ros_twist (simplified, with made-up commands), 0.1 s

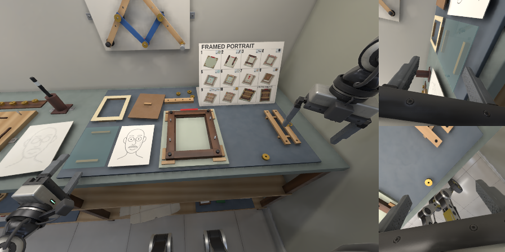R 349 -361 174, 0 0 -100, -57 -82 0, 110. L 329 351 70, 97 0 -23, -23 -1 -97, 74. Base. Head -3 48. Camera 119 -5 471, 67 -4 -74, -6 -100 0

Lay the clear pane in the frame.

right_twist: {linear: {x: 0.000, y: 0.000, z: 0.000}, angular: {x: 0.00, y: 0.00, z: 0.00}}
right_gripper: {position: 0.110}
left_twist: {linear: {x: 0.000, y: 0.000, z: 0.000}, angular: {x: 0.00, y: 0.00, z: 0.00}}
left_gripper: {position: 0.074}
cmd_vel: {linear: {x: 0.000, y: 0.000}, angular: {z: 0.00}}
head: {pan: 0.00, tilt: 0.00}
